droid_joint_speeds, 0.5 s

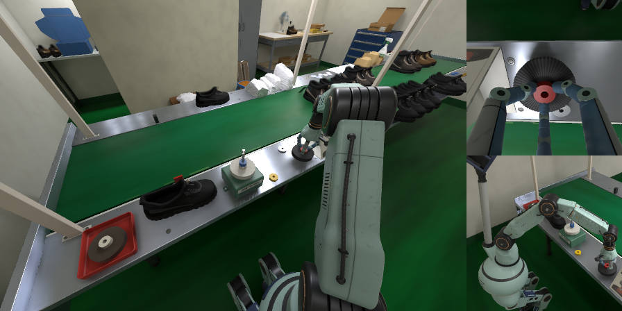R joints 49 36 76 10 58 -112, 388 -452 67, 4 -3 -100, 52 86 -1, 28, tips 0 -22 146, 19 11 146, -19 11 146. Torso joints 165. Base. Camera 52 168 618, 61 -35 -71, -50 -87 0

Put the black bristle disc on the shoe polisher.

[-0.18, -0.82, 1.01, 0.20, -0.88, 0.00, 0.91, 0.000, 0.000, 0.000, 0.000, 0.000, 0.000, 0.000, 0.000, 0.000, 0.000, 0.000, 0.000, 0.000]
